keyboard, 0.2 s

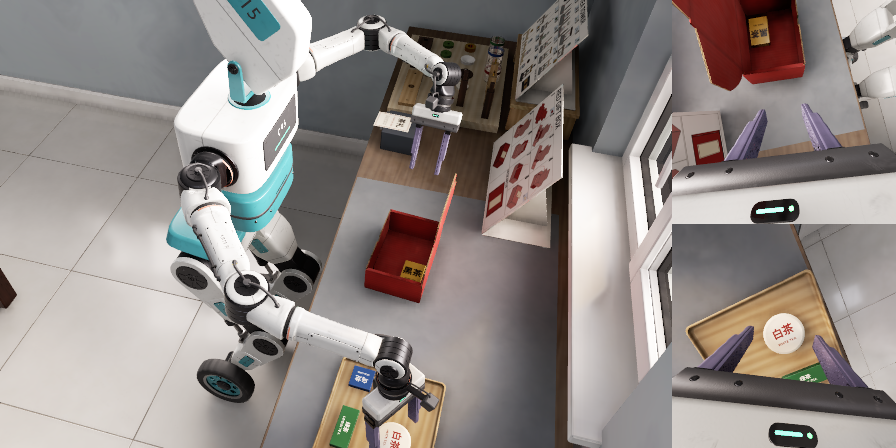R 142 1244 547, 8 99 -11, -76 -1 -65, 102. L 266 1138 1267, -14 91 -40, -94 0 33, 60. Base. Camera 1298, 1 74 68, 100 -2 0

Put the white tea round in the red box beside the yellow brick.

R> a1 f21 s1
